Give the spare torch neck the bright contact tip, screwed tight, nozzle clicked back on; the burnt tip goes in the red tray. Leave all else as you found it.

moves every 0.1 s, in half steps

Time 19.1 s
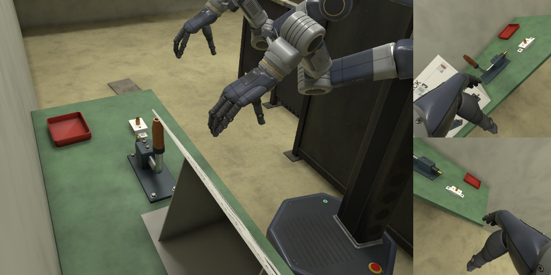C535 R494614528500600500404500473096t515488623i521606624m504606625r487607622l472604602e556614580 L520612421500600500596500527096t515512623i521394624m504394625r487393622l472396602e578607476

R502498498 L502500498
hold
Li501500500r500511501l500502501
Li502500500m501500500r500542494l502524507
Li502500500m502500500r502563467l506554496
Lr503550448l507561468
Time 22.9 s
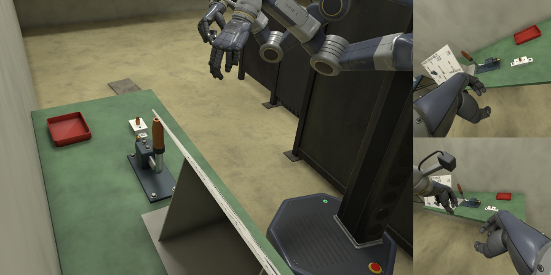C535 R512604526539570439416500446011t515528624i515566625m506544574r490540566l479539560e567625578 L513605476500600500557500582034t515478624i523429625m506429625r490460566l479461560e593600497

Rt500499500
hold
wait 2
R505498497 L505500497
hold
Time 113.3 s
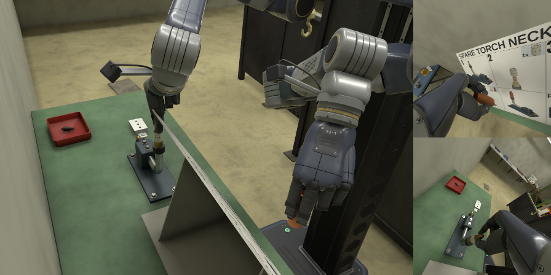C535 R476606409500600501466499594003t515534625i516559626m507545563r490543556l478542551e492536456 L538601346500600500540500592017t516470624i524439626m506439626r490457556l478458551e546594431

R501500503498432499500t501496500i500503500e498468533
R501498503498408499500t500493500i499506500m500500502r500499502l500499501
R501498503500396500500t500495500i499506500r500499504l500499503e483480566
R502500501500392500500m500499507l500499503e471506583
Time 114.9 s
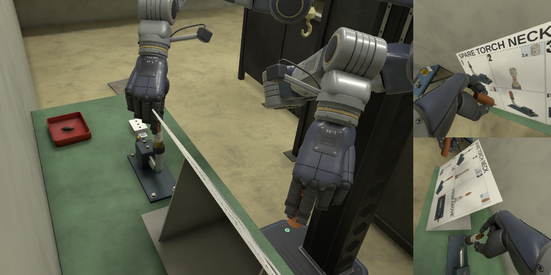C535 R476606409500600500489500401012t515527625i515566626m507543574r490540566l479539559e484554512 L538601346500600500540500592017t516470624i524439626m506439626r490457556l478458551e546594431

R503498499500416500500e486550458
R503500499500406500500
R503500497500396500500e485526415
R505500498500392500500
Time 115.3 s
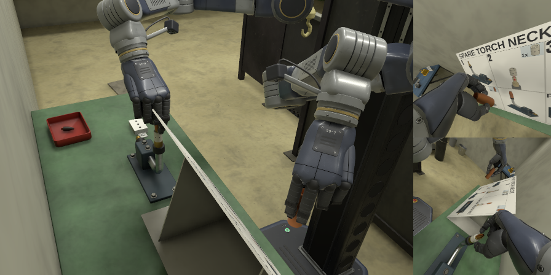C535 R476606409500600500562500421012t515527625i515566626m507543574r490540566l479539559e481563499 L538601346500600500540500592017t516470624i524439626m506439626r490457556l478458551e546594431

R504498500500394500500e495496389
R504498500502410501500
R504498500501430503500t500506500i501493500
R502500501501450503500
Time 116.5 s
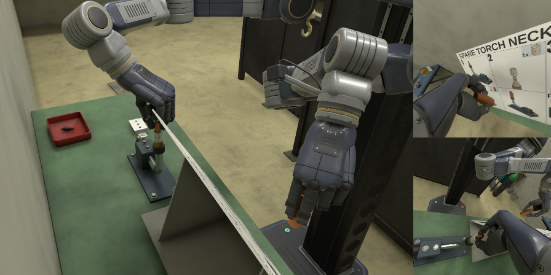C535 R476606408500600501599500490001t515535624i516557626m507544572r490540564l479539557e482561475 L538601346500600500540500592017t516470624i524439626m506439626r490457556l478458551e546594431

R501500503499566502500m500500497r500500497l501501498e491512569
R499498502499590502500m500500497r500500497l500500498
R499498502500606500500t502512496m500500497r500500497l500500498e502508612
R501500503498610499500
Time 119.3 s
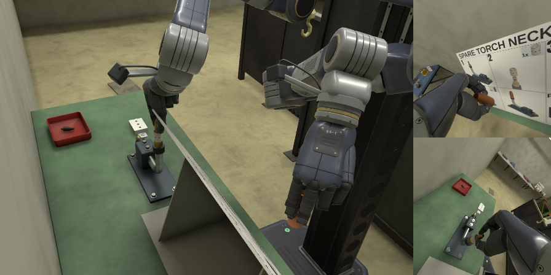C535 R476606409500600501453500588004t515533624i516560625m507545563r490543556l478542551e493533457 L538601346500600500540500592017t517471624i524438626m506440626r490457556l478458551e546594431

R501498503500404500500t500494500i499507500m500500502r500498502l500499502 Lt501484495
R503500503500394500500t500496500m500499507r500498506l501497503e479490573
R503500503500392500500m499500505r500499505l501498505e467514592
R499498502498392499500i500501500m499497505r500500503e466532602
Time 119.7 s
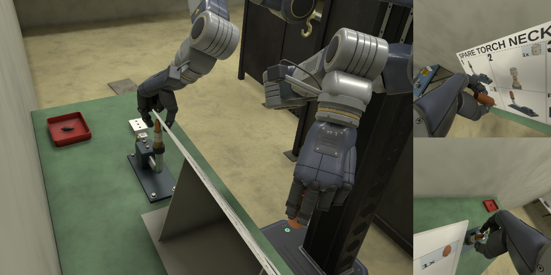C535 R476606409500600501405500531012t514528624i515567625m507544568r490540560l479539554e488530473 L539601346500600500540500592017t517471624i524438626m506439626r490457556l478458551e546594431

R500498500498392499500m500498504r500500502l500500502
R502500501500392500500m500499504r500500502l500500502e483540613
R504500501500394500500r500500502
R502498501498402499500r500500502l500500502e503534599
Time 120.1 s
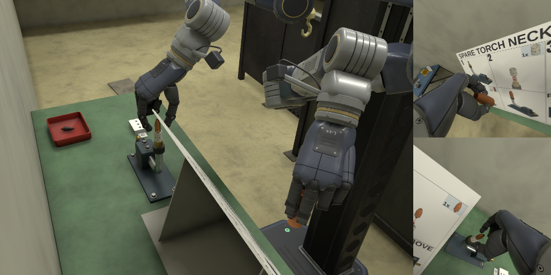C535 R476606409500600501413501451012t514528624i515567626m506542572r490541563l478539557e484538497 L538601346500600500540500592017t517471624i524438626m506439626r490457556l478458551e546594431

R500498500498412499500m500501502r500500502
R500500500498418499500r500500502l501500502
R500500500498422499500e502542539 Lt500485496
R501500498499426497500
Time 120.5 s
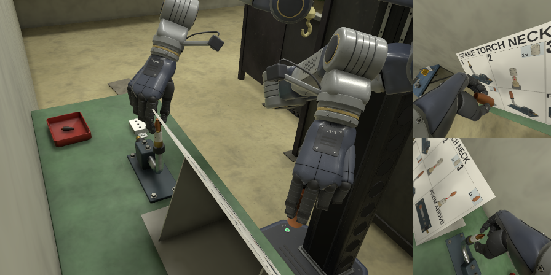C535 R476606409500600501460500409012t514527624i515567626m507543574r490541565l479539559e485545511 L538601346500600500540500592017t516471624i524438626m506439626r490457556l478458551e546594431

R501500498499426497500e493558506
R500500500500424500500e492554493
R503498499499422502500
R503498499500416500500e485550454
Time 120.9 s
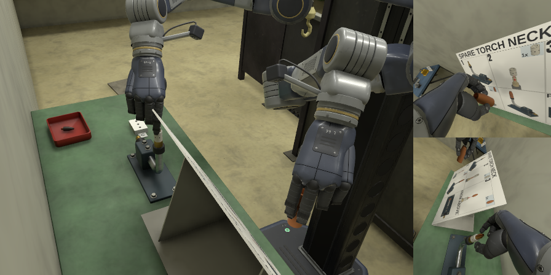C535 R476606409500600500508500400012t514527624i515567626m507543574r490541566l479539560e483557510 L538601346500600500540500592017t516471624i524439626m506439626r490457556l478458551e546594431

R503500499500404500500
R505500498500396500500e485522411
R505500498500392500500
R503498499499398502500e494494386
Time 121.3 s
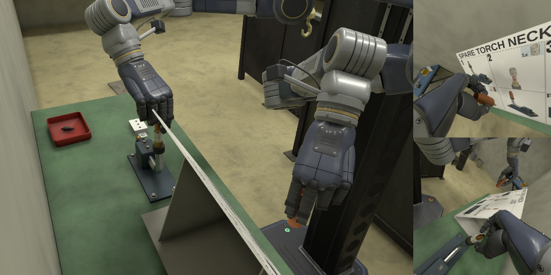C535 R476606409501600500579499439012t514527624i515567626m507543574r490541566l479539560e480563492 L538601346500600500540500592017t516471624i524439626m506439626r490457556l478458551e546594431

R504500500501414503500
R504500501501434503500t500504500i500494500
R502498501502454501500
R502498501502472501500t501504500i501494500
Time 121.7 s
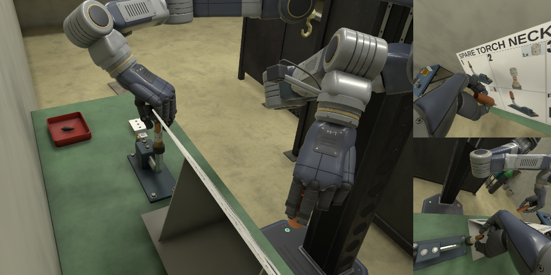C535 R476606408501600499599499487007t515530624i515562626m507543574r490541566l479539560e482562476 L538601346500600500540500592017t516471624i524439626m506439626r490457556l478458551e546594431

Rt501504500i501494500
R502498501501498503500i500494500
Rt500503500i501494500
Rt500504500i500499499
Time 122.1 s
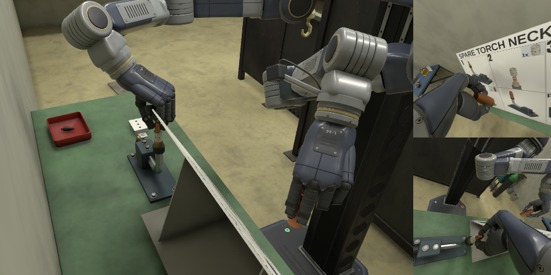C535 R476606408500600500600500492003t515533624i516559626m506543574r490541566l479539560e482561474 L538601346500600500540500592017t516471624i524439626m506439626r490457556l478458551e546594431

R502500501500512500500t500503499i501493498e497496507
R499500502500542500500t501508497i502489496m500500498r500500498l500500498
R501500503500572500500t501512496i503484495m500500497r500500497l500500497
R501500503500594500500m500500497l501500497e496512601
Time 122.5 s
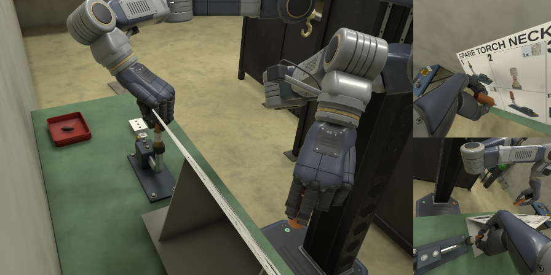C535 R476606408500600500593500463001t515535624i517557626m506543572r490541564l479539558e481562483 L538601346500600500540500592017t516471624i524439626m506439626r490457556l478458551e546594431

R501500503500608500500m500500497r500500497l501501497
R500500504499612502500m500500497r500500497e510490609
R500500504499606502500t503511496m500500497l500500498
R501498503498596499500t504511496m500500497r500500497l500500498e516450566
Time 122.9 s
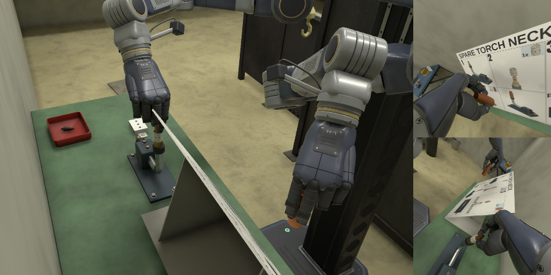C535 R476606408500600501538501408000t514535624i517557626m507543568r490541561l479540555e482560505 L538601346500600500540500592017t516471624i524439626m506439626r490457556l478458551e546594431

R501500503498590499500
R501500503499582502500t504511497m500500497r500501497l500501498e516418521
R503498503499576502500
R505500504500572500500e507454492
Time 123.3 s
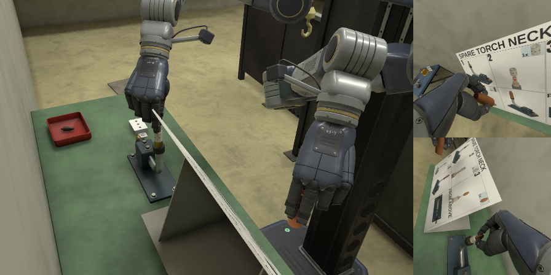C535 R476606408500600501477500403000t515535624i517557626m507543565r490541557l479540552e485543511 L538601346500600500540500592017t516471624i524439626m506439626r490457556l478458551e546594431

R505500504500574500500m500501498r499501499l500501499e494502481
R505500504500578500500e487520467
R504500501500582500500
R506500502502594501500i501485494m500501499r500501499
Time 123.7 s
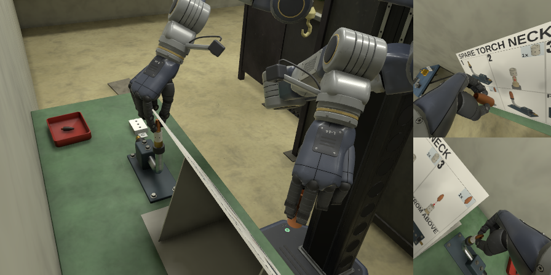C535 R476606409501600500427501432001t515535624i517557626m507544563r490542557l478541551e484543505 L538601346500600500540500592017t516471624i524439626m506439626r490457556l478458551e546594431

R506500502502604501500
R504500500501610503500e496486387
R504500500501612503500
R506498500502612501500e508508388 Lt501484495m500506497
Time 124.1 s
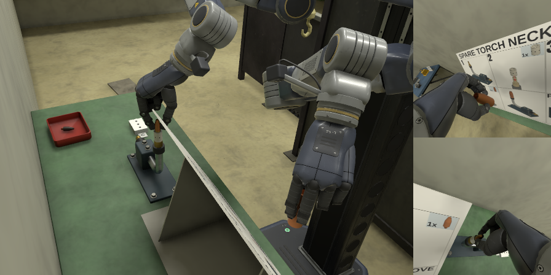C535 R476606409500600499400500506001t516534624i516557626m507545563r490543556l478541551e483541482 L538601346500600500540500592017t516471624i524439626m506439626r490457556l478458551e546594431

R506500500503610499500e521492394
R504500500502610501500e532472403
R504500500502608501500e537470413
R504498500502598501500e536476428
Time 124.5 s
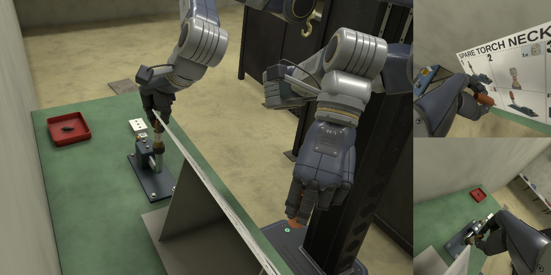C535 R476606409500600500437500577001t516534624i516556626m507545563r490543556l478541551e489537462 L538601346500600500540500592017t516470624i524439626m506439625r490457556l478458551e546594431

R503498499502582501500t502510497i502489496e527494446
R503498499500546500500t501504499i501496499
R503498499500508500500t500499500i500501500
R502498501500472500500t500498500i499501500
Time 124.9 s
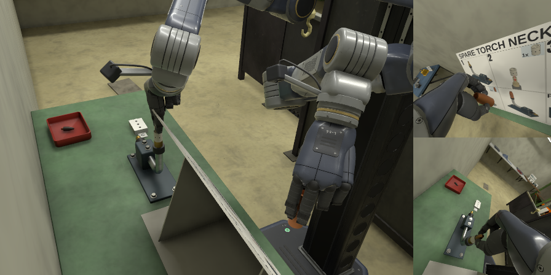C535 R476606409500600500470500595002t516534624i516558626m507545563r490543556l478541551e492536456 L538601346500600500540500592017t516470624i524439626m506439625r490457556l478458551e546594431

R502500501500444500500t500496500i499502499e499476521
R502500501500420500500t500495500i499503499
R502500501500402500500t500494500i499509499m500500503r500499504l500499503
R501498503500394500500t500497500m500499507e479486578
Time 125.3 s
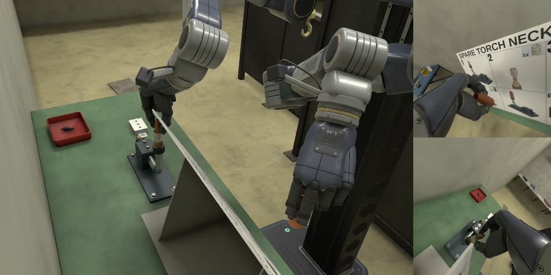C535 R476606408500600501423500563010t516529624i515563625m507545563r490542557l478541552e491530464 L539601346500600500540500592017t516470624i524439626m506439625r490457556l478458551e546594431

R503498503498392499500i500504500m500497506r500497504l501497504e466520596
R501498503498392499500t499500500m500499506r500499505l501499504e466534607
R499498502500392500500m499501504r500499505l501499504
R502498501500394500500i500499500m499501504r500501503
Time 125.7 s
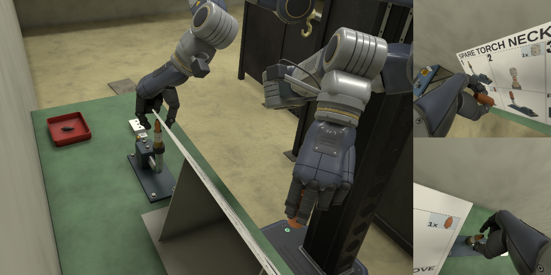C535 R476606409500600501401500486013t515527624i515567625m506544571r490540564l479539557e485534486 L538601346500600500540500592017t515470624i524439626m506439625r490457556l478458551e546594431

R504500500498398499500m500500502r500500502l500500502e494542607
R502500501498406499500m500500502
R499500502498414499500m500500501r500500501
R500500500498420499500
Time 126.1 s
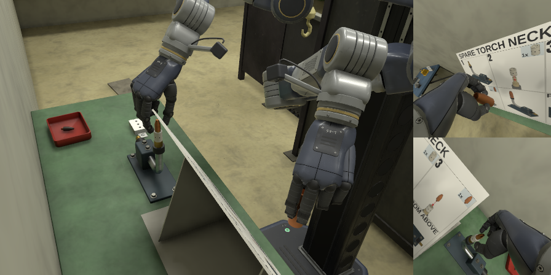C535 R476606409500600501436500424013t515527624i515567625m506544574r490540565l479539559e484542506 L538601346500600500540500592017t515470624i524439626m506439625r490457556l478458551e546594431

R499498497498424499500
R501498498500424500500
R502500501500424500500e495552507
R500500500500422500500e493548491
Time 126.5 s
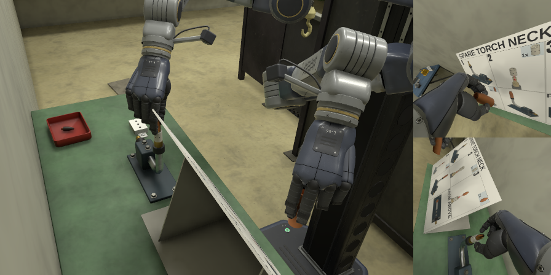C535 R476606409500600500481500402013t515527624i515567625m506544574r490540566l479539559e484552512 L538601346500600500540500592017t515470624i524439626m506439625r490457556l478458551e546594431

R501500498500420500500
R503500499500412500500e485550449
R503500499500402500500
R503500497500394500500e485518404
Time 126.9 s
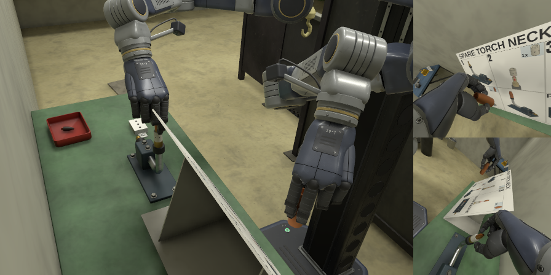C535 R476606409500600500552500414013t515527624i515567625m506544574r490540566l479539559e481563502 L538601346500600500540500592017t515470624i524439626m506439625r490457556l478458551e546594431

R505500498502390501500
R504496500501400503500
R504498500500418500500e504486410 Lt503484495m500506498
R504498501502438501500t500505500i500495500
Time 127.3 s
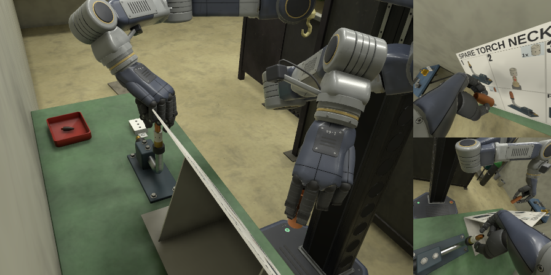C535 R476606408501600499596499471013t515527624i515567625m506544574r490540566l479539559e481562481 L538601346500600500540500592017t516470624i524438626m506439625r490457556l478458551e546594431

R502498501501458503500
R502498501501476503500i500495500
Rt500504500i500495500
R502500501t500504500i500495500
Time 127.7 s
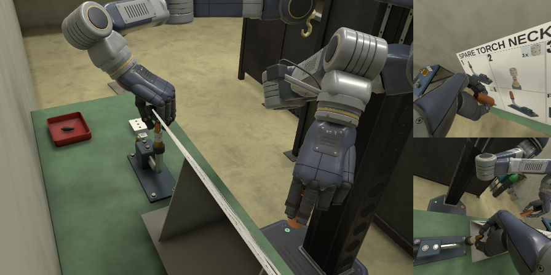C535 R476606408500600500600500492005t515533624i515561626m506544574r490540566l479539559e482561474 L538601346500600500540500592017t516470624i524438626m506439626r490457556l478458551e546594431

Rt500504500i501495500
Rt500500499i500498500
R502500501500518500500t501505499i501494498m500500499
R502500501500548500500t501510497i502489496m500500497r500500497l501500498e494508551
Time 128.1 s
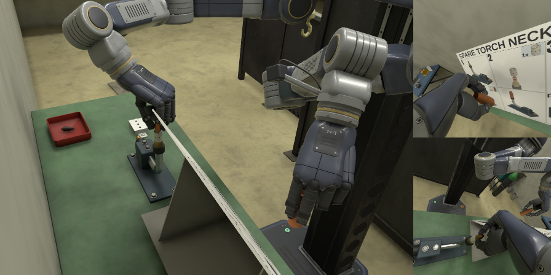C535 R476606408500600500599500487002t515534624i516558626m506544574r490540566l479539559e482561476 L538601346500600500540500592017t516470624i524438626m506439626r490457556l478458551e546594431

R501500503500578500500t501513496i502487495
R501500503500598500500m500500497r500500497l501500497e497510604
R501498503500608500500t503513496i502487495m500500497r500500497l501500497
R501498503499610502500m500500497e513492607
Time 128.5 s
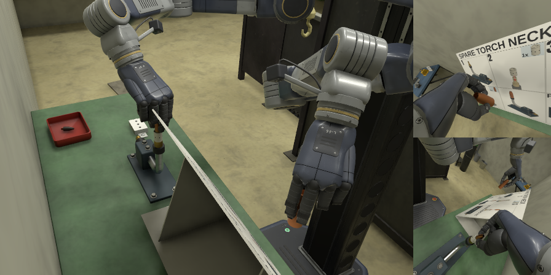C535 R476606408500600501575501434000t514536624i516558625m506544570r490540563l479539557e481563496 L538601346500600500540500592017t516470624i524438626m506439626r490457556l478458551e546594431

R501498503497604501500m500500497r500500497l500500498 Lt501484495
R501498503498594499500t503512496m500500497r500500497l500500498e516442564
R502498501498588499500
R502498501499582502500m500500497r500501497l500501498
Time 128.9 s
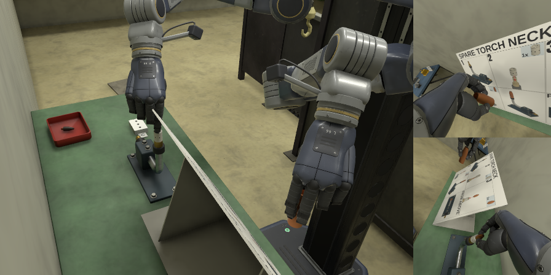C535 R476606408500600501502501400000t514536624i516558625m506544566r490540559l479539553e484552511 L538601346500600500540500592017t516470624i524438626m506439626r490457556l478458551e546594431

R504498501499574502500
R503498503500570500500m500500497e504460489
R504500501500574500500e491508478
R504500501500580500500m500501498r499501499l500501499e486520465
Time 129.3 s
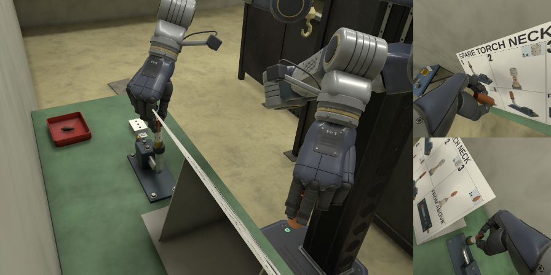C535 R476606409501600500449501414000t514536624i516558625m506544563r490541557l479540552e485544509 L538601346500600500540500592017t516470624i524438626m506439626r490457556l478458551e546594431

R504498501501584503500
R504498501501596503500
R504498501502606501500e491484394
R504498501502610501500
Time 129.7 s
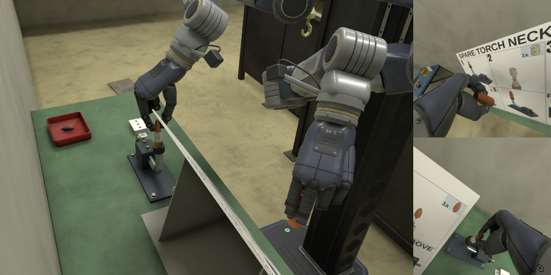C535 R476606409501600499409500459001t515536624i516558625m506545562r490542556l478541551e482542493 L538601346500600500540500592017t516470624i524438626m506439626r490457556l478458551e546594431

R504498501502610501500e503500384
R504500501502610501500e512500389
R504500501504610501500e526480392
R504500500503610499500e536464405
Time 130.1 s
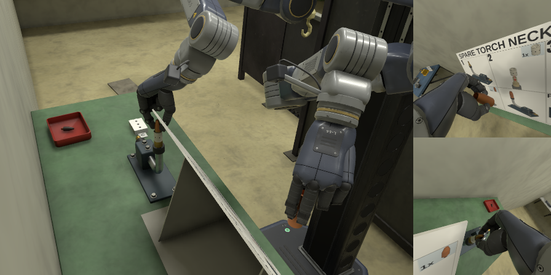C535 R476606409500600500413500549001t515535624i516557625m506545562r490542556l478541551e485540470 L538601346500600500540500592017t516470624i524438626m506439626r490457556l478458551e547594431

R504498500502606501500e537472420
R504498501502594501500e530486437
R502498501500574500500t503509497i501491497r500501500l500501500e524492453
R502498501500538500500t501503499i500498499l500501500
